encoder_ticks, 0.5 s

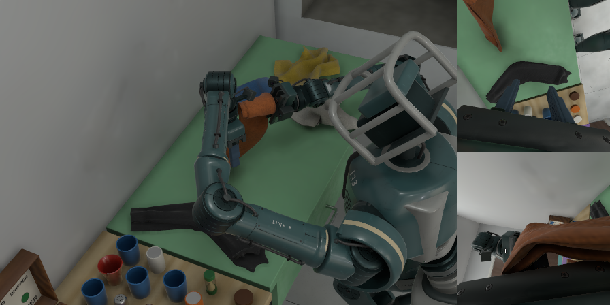R joints 53 65 -53 128 45 0 107, 457 -90 1011, 52 83 19, 36 -1 -93, 4. L joints 119 23 -89 87 117 -104 -54, 431 68 1009, -1 0 -100, -85 53 1, 50. Torso joints 221. Base. Camera -221 1115 2174, 38 -62 -68, -89 -46 -8
2653,2785,1440,3510,2555,2048,3268,4,3403,2305,1039,3038,3380,870,1434,50,221,0,0,2048

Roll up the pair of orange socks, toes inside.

2638,2773,1487,3512,2384,2045,3078,0,3403,2305,1039,3037,3380,870,1434,50,221,0,0,2048
